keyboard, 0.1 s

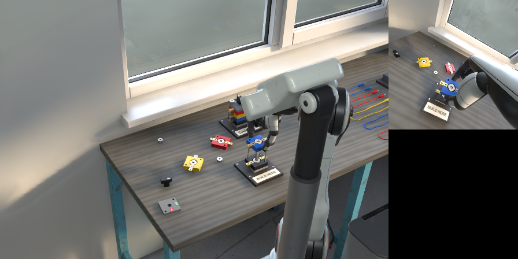R 218 1002 1324, -17 98 -8, -52 -2 85, 34, tips 22 28 176, 21 101 178, 9 64 89, -14 61 80, -32 60 72. Base. Camera 1128, 0 59 81, 100 0 0

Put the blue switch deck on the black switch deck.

> f1 x15
